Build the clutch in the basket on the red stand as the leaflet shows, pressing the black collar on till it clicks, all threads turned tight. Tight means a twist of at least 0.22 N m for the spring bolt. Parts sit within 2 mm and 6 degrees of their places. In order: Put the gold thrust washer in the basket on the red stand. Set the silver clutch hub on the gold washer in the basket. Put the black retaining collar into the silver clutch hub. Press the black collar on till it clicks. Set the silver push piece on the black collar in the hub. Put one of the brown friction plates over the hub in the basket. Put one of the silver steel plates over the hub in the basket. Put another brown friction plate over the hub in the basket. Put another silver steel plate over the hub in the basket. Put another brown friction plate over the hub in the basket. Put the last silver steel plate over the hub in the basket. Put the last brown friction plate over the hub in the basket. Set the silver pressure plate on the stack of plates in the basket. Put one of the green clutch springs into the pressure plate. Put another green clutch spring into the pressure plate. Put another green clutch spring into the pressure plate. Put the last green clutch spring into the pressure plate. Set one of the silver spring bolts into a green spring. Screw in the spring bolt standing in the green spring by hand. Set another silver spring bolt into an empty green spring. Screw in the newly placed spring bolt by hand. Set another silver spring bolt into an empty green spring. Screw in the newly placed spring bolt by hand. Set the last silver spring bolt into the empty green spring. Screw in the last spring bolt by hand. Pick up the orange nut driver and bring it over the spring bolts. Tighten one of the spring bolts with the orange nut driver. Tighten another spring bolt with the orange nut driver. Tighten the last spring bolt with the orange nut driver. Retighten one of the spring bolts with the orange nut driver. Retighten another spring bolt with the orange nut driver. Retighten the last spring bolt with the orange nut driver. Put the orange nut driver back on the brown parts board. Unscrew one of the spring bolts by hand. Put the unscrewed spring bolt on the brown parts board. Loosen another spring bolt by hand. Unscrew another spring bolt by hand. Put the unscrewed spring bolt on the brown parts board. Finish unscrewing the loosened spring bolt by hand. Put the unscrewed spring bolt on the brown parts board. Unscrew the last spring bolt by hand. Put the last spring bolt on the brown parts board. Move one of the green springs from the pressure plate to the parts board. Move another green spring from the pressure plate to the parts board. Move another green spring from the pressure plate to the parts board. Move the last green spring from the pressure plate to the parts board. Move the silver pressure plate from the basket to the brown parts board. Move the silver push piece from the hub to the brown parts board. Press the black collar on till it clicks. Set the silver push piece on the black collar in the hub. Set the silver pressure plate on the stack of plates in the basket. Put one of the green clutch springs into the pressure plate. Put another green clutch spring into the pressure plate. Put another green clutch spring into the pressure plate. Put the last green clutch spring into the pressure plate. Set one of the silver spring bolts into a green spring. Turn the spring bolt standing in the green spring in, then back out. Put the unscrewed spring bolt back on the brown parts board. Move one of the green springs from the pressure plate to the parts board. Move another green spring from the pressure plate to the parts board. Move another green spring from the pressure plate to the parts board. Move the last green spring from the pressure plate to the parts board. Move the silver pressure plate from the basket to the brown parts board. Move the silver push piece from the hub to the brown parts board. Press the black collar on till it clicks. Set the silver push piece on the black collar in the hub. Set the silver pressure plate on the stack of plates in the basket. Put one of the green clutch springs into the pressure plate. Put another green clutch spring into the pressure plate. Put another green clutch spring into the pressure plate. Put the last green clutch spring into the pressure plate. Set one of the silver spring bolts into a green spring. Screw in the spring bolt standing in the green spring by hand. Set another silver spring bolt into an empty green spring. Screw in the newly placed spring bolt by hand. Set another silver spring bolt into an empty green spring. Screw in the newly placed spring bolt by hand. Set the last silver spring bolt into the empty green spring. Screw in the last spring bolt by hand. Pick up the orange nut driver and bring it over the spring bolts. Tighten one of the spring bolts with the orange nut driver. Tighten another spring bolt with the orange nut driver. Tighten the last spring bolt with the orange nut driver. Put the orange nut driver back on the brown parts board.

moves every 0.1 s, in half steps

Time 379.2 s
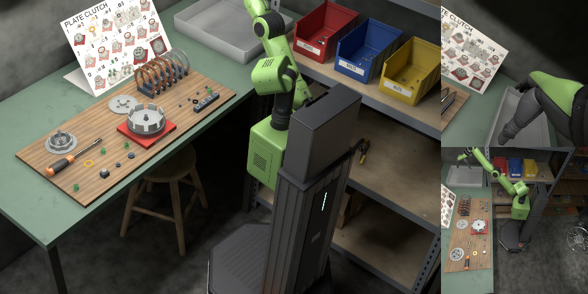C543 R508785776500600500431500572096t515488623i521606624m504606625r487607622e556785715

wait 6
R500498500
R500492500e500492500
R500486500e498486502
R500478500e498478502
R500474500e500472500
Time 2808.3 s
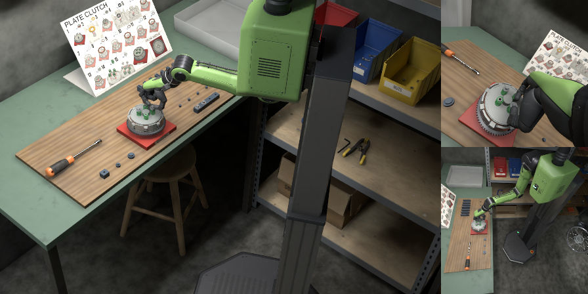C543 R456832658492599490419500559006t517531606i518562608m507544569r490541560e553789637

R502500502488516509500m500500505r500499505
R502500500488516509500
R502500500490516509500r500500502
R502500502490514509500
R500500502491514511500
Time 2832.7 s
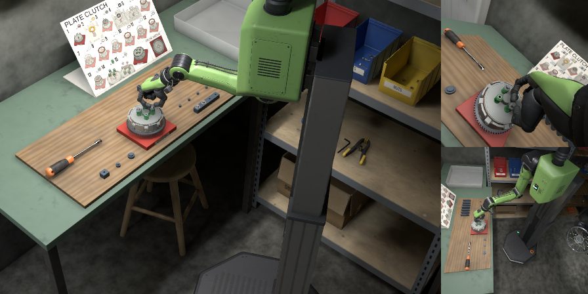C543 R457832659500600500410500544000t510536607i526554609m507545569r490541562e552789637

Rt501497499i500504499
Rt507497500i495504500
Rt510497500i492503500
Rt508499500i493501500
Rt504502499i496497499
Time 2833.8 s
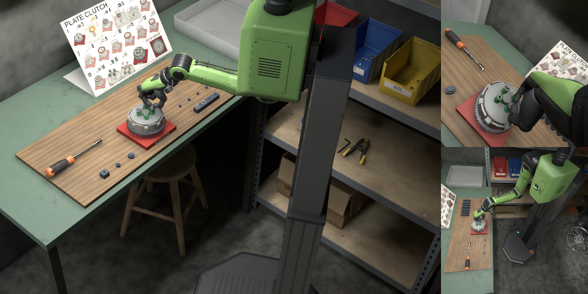C543 R457832659500600500410499544000t518535607i519556609m507545569r490541562e552789637

Rt498508497
Rt498508496i502492496
Rt498509496i502491496
hold
hold
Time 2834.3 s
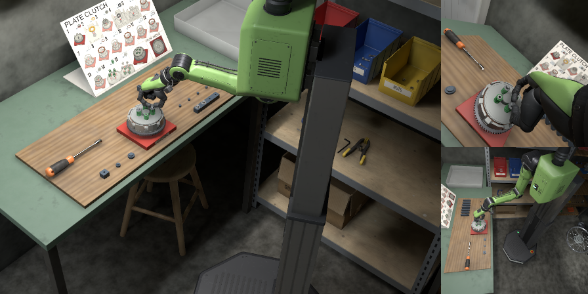C543 R457832659500600500410499544000t514536607i524555610m507545569r490541562e552789637

Rt496502499i501498499
Rt494499499i503500499
Ri503502499
Rt499498500i501503500
Rt505497500i497504500
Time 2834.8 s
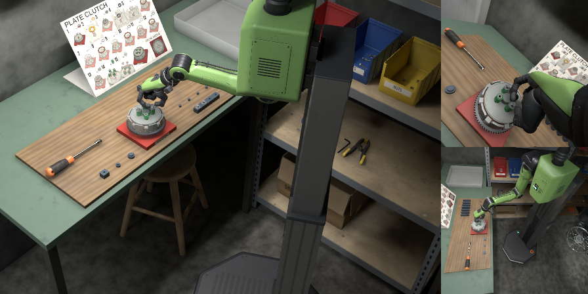C543 R457832659500600500410500544000t508535606i527556609m507545569r490541562e552789637

Rt508497500i493504500
Rt509498500i492503500
Rt506500499i495499499
Rt502504499i498494498
Rt501507498i501491497
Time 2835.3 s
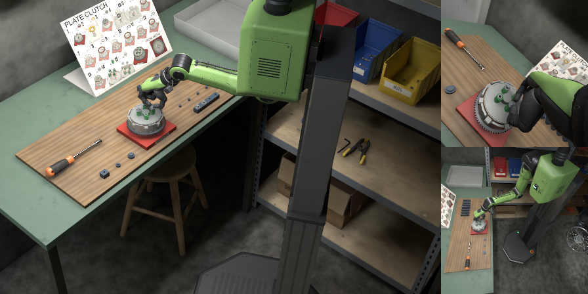C543 R457832659500600500410500544002t519534605i518557608m507545569r490541562e552789637

Rt499508498i502491497
Rt499507498
hold
Rt498507497i501492496
hold
Rt497508496
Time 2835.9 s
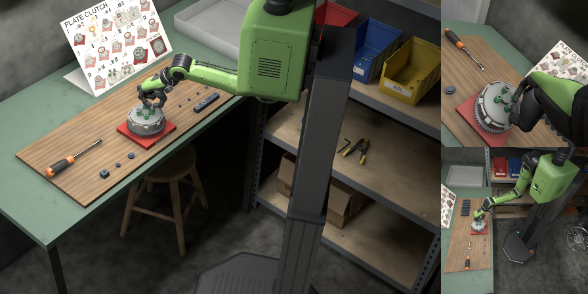C543 R457832659500600500410499544000t517535607i520556609m507545569r490541562e552789637

Ri502491496
Rt498509496
hold
Rt500508497
Rt499504498i498496497
Rt496500499i501501499
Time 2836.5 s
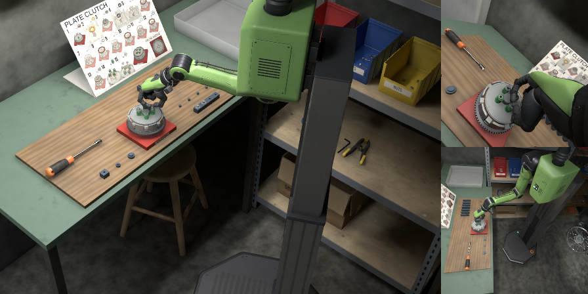C543 R457832658500600500410500544000t512537607i525553609m507545569r490541562e552789637

Rt495498500i503503500
Rt498497500i502504500
Rt502497500i498505500
Rt507497500i494504500
Rt508498500i492503500
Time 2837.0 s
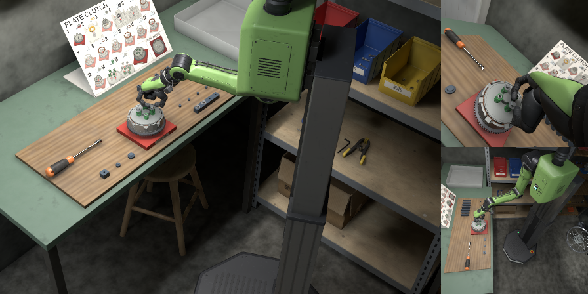C543 R457832659500600500410500544003t512534606i524558608m507545569r490541562e552789637

Rt499500500i501500500
Rt499500500i500501500m500499503r500499502
Rt502499500i498503499m500499505r500499504
Rt505499500i495501499
Rt503501500
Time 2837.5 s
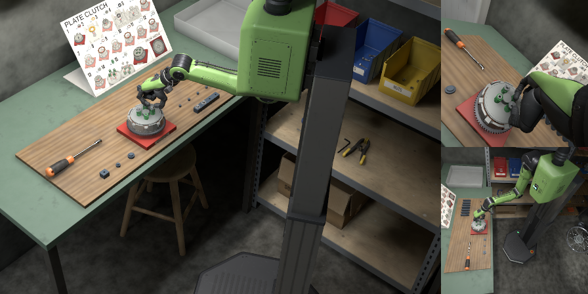C543 R457832659500600500410500544005t516533606i520561608m507543573r490540566e552789637

hold
Rt500501500
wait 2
R500500498500500498500t500499500i499501500
R500502496
hold
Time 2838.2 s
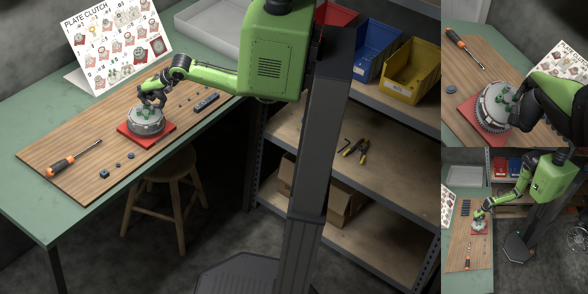C543 R457832658500600500410500544004t517533606i518561608m507544574r490540566e551789637

R500500498
Rt500504500i500496500
Rt500505500i500495500
hold
Rt501500500i500495500
Rt500498499i500499499
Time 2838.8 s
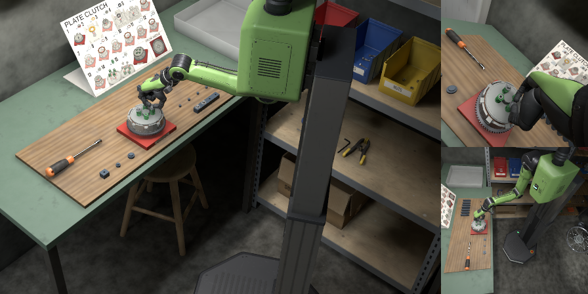C543 R457832658500600500410500544000t517536607i518557608m507544574r490540566e551789637

Rt501501498i501497498m500500499r500500498
Rt501504497i501496497m500500497r500500497
Rt501502498i501497498
Rt501504498i501495498m500500497r500500497
Rm500500497r500500497
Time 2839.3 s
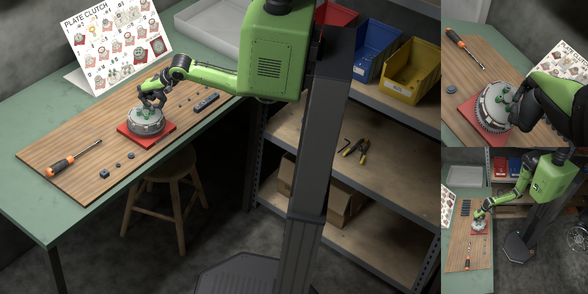C543 R457832658500600500410500544000t518535606i519557607m507544571r490540563e551789637

Rt500505498m500500497
R500500498500500500500m500500497r500500497
Rm500500497
Rm500500497r500501497
hold
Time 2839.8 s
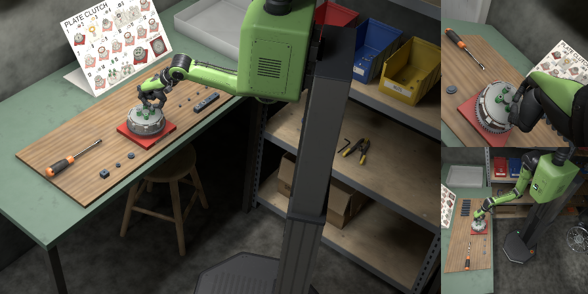C543 R457832658500600500410500544000t518535606i519556608m507544565r490541558e551789636

Rm500501497r500501498
hold
hold
R500498500r500501499
R500496500
R500494500
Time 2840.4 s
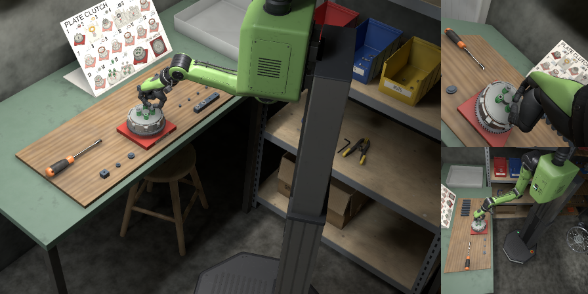C543 R457832658501600500410501544000t518535606i519557608m507545563r490542556e551789637

Ri501494497r500501500
R500494498
hold
Rt500503499i500498499
R500500500t500497502i499502502m500500502r500499502
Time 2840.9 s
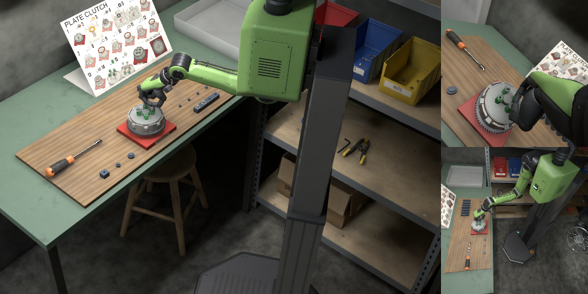C543 R457831658500600500410500544000t518539604i520552606m507545563r490543556e551789637

Rt500502502i500499502m499499511r500497510
hold
Rt500504501i500498500
Rt500501500
Rt500502498i500497498m500500499r500500499
Rt500502498m500500497r500500497
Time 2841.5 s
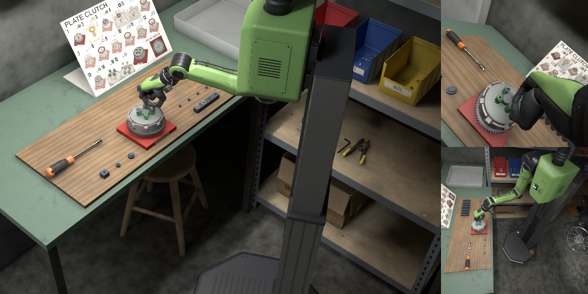C543 R457831658500600500410500544000t517540606i519552608m506543573r490540565e551789637

hold
Rm500500497r500500497
Rr500501498
Rm500500498r500501498
Rt500501499i500499499m500500499r500501500
Rt500496500i499505500m500500502r500499502
Rt500493501i499510500r500499504
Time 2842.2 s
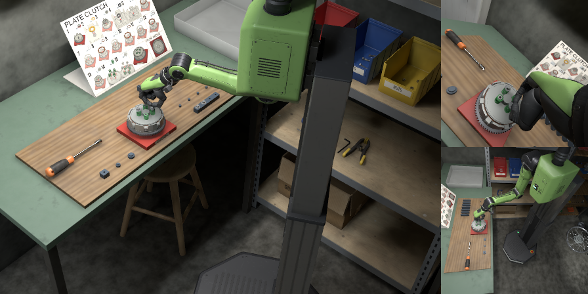C543 R457831658500600500410500544000t517538606i519554607m506544570r490541563e551789637

Rt500492502i499510500r500499504
Rt500495500m500500502
Rm500500502
Rm500500502
Rm500500502
R500502500
R498504500
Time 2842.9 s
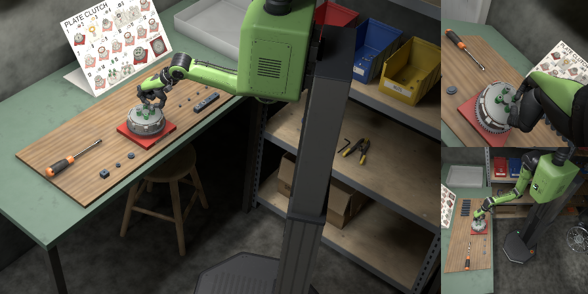C543 R457831658500600500410500544006t517532606i518563608m506543574r490540566e551789637

R498508500
R498508502500500502500
R498506502
hold
hold
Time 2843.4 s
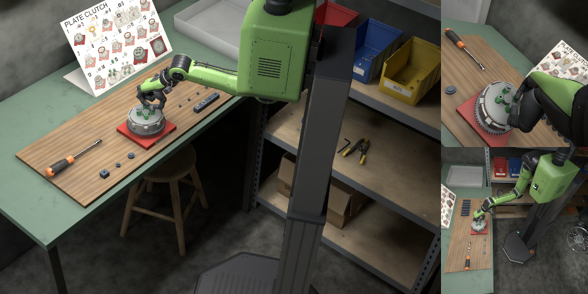C543 R456832658500600500410500544006t517532606i518563608m506543574r490540566e551789637

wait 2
Rt500505500i500495500
hold
Rt500499500i500495500
Ri500495500
Ri500495500
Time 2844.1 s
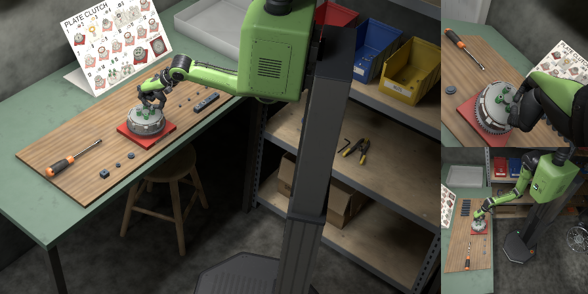C543 R456832658500600500410500544003t517532606i519556608m506543574r490540566e551789637

Ri500495500
Ri500499499
Rt501503499i501498498m500500499r500500499
Rt501506498i501496497m500500497r500500497
hold
Rt500505498i501494497m500500497r500500497
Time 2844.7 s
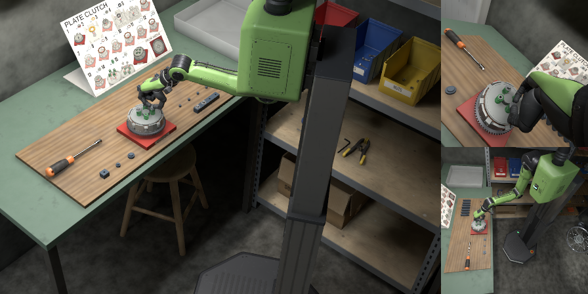C543 R456832658500600500410500544001t518534606i519555608m506543571r490540563e551789637

Rm500500497r500500497
Rm500500497
R500502500i501494497m500500497r500501497
hold
Rm500500497r500501497
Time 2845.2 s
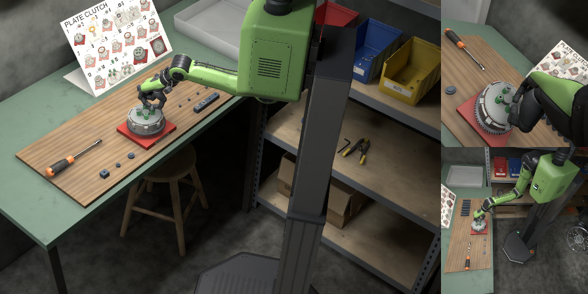C543 R456832658500600500410500544000t518534606i519555608m506544567r490541559e551789637

hold
Rm500500497r500501498
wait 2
R500500500m500501499r500501499
R500498500
R500496500
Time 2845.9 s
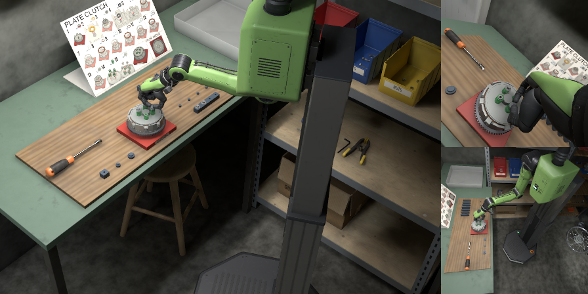C543 R456832658500600500410500544001t518534607i519555608m506544563r490543556e551789637

R500494500
hold
R500494498
hold
hold
hold
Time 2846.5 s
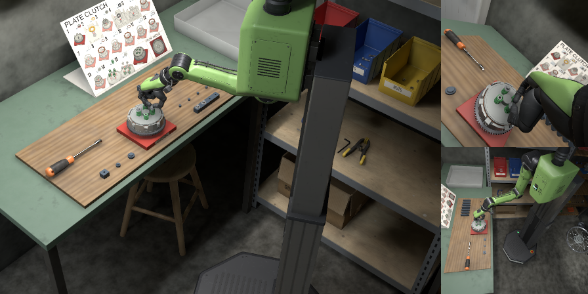C543 R456831658500600500410500544001t518534607i519555608m506545563r490543556e551789637

hold
hold
Rt500502499i500497498
Rt499500500i500499500
Rt500498500i500502500
R500500500t500496500i500504500
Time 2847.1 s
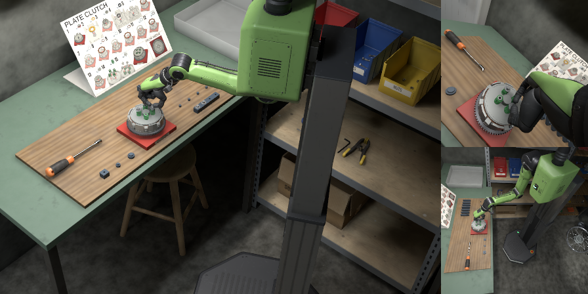C543 R456831658500600500410500544002t517533606i519555608m506545563r490543556e551789637

Rt500495500i499507500m500500501r500500501
Rt500498500i499507500m500499505r500498505
Rt500501500m500500506r500499505
Rm500500506r500499505
Rm500500506r500499505
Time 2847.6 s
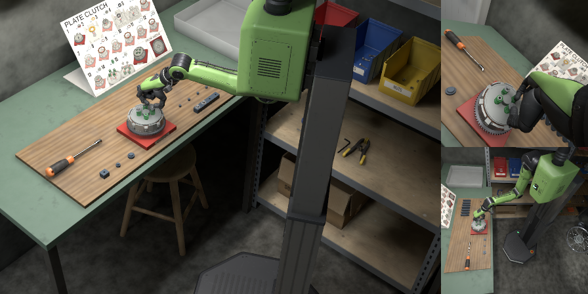C543 R456831658500600500410500544007t517531607i518563608m506544570r490541562e551789637

hold
Rm500500503r500499503
R500502502
R500504502m500500501r500500501
R502506502500502500500
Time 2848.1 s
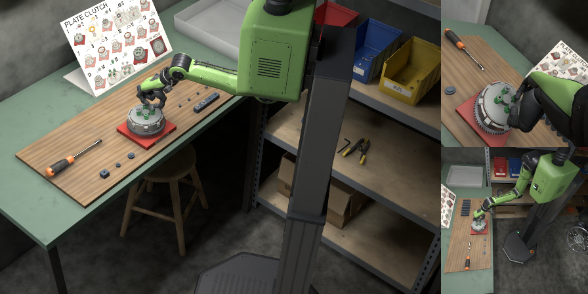C543 R456832659500600500410500544007t517531607i518563608m506544574r490540566e551789637

R502504502
hold
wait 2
Rt500505500i500494500
hold
Ri500494500
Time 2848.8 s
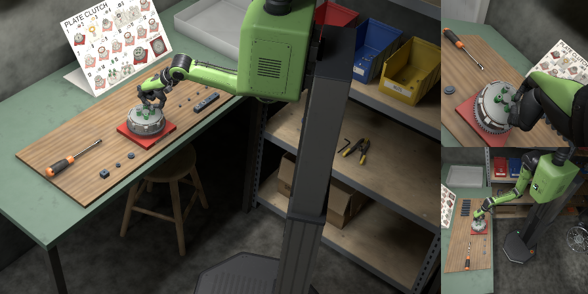C543 R457832659500600500411500545002t517535607i518559609m506544574r490540566e551789637

Rt500497500i501494500
Ri501494499
Rt500498500i500499499
Rt500502499i500498498m500500499
Rt501504498i501498498m500500497r500500497
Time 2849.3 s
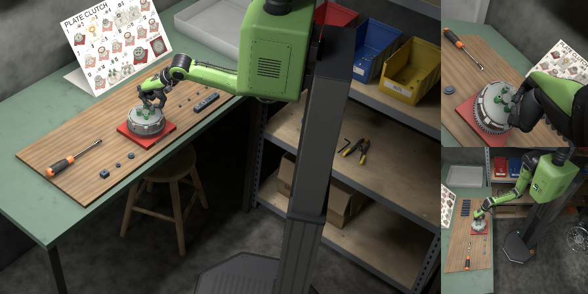C543 R456832659500600500411500545001t517533607i519554608m506544574r490540566e551789637

Rt501504498i501496498
Rt501504498m500500497r500500497
Rt500504498i500495497m500500497r500500497
Rt500505498i501494497m500500497
Rm500500497r500500497
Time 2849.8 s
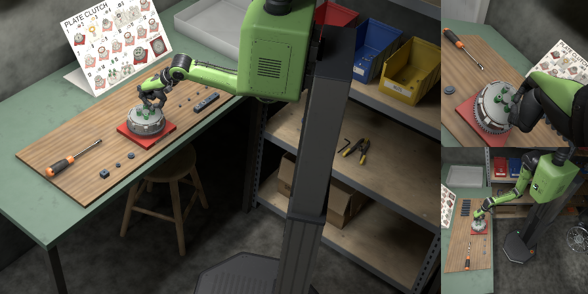C543 R456832659500600500411500545000t518534606i519554608m507544569r490540561e551789637

hold
Rm500500497r500501497
hold
Rm500500497r500501498
hold
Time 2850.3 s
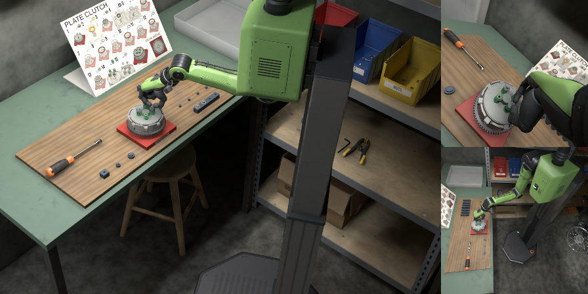C543 R457832659500600500411500545000t517534606i519554608m507544564r490542557e551789637

Rm500501498r500501499
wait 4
Rt501503498i501498498m500500501r500500501
Rt500498500i500504500m500500502r500499502
Ri500505500m500500503r500499503
Rt501498500m500500503
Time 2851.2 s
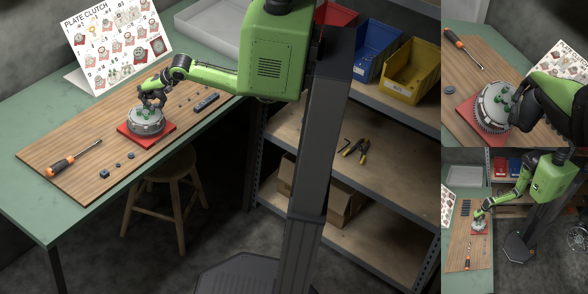C543 R457832659500600500411500545003t518533606i520557608m507545565r490542558e551789637

Ri499502500r500500502
Rt502499500m500500502
Rt502500500i499499500r500500502
Rt501502499i500496499m500500502
Rt500506498i501492498
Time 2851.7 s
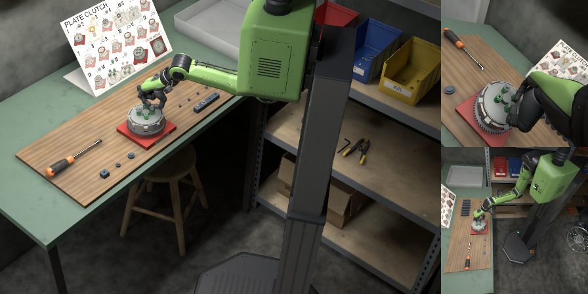C543 R457832659500600500411500545003t520533606i519558608m507545568r490542561e551789637

Rt499508498i501490498
Rt498507499i501492498
Rt498507498r500500501
Ri502493496m500500501
Rt498508497
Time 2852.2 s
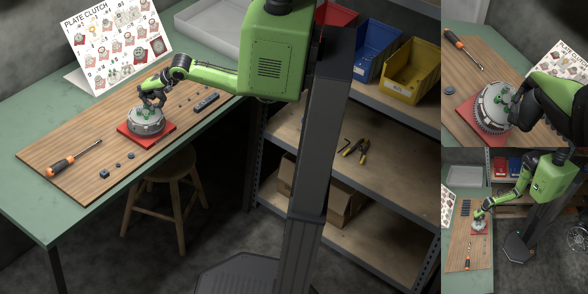C543 R456832659499600500411500545000t518535607i519554609m507545569r490542562e551789637

hold
Rt498508496i502492496
Rt498509496
Ri500492496
Ri497492496
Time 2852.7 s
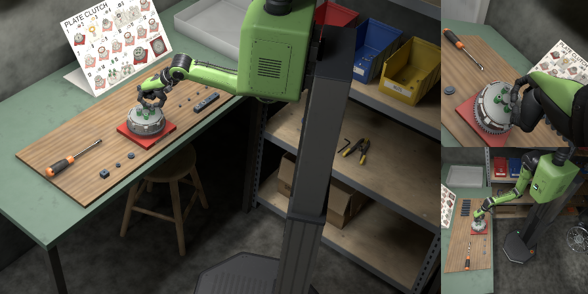C543 R456832659500600500411500545000t513535607i525553609m507545570r490542562e551789637

Rt498501499i501499499
Rt496499499i503502499
Ri503503499
Rt500498500i501504500
Rt505498500i496504500
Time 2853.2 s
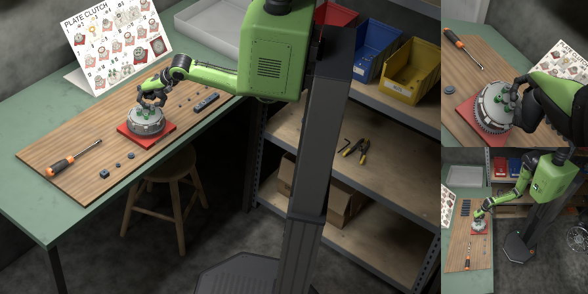C543 R457832659500600500411500545000t510535606i527556608m507545570r490542562e551789637

Rt508497500i492503500
Rt508498500
Rt505500500i496499500
Rt502504499i499494499
Rt501508498i501491498
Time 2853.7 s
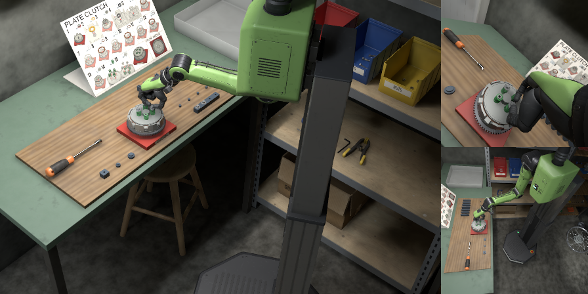C543 R457832659500600500411500545002t519533606i519557608m507545570r490542562e551789637

Rt499508498i502491497
hold
Rt498507497
Rt499508497
Rt499508497i500492496
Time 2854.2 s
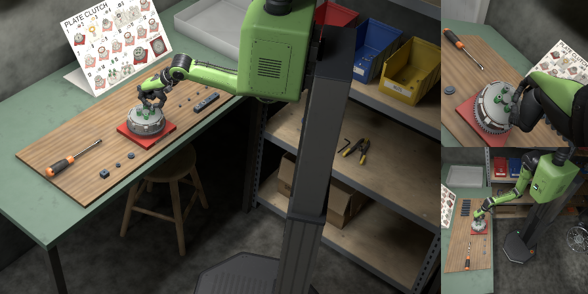C543 R456832659500600500411500545000t516535607i520555609m507545570r490542562e551789637

Rt500508497i501492496
Rt499508497
hold
Rt499509497i499492496
Rt498502499i502498499
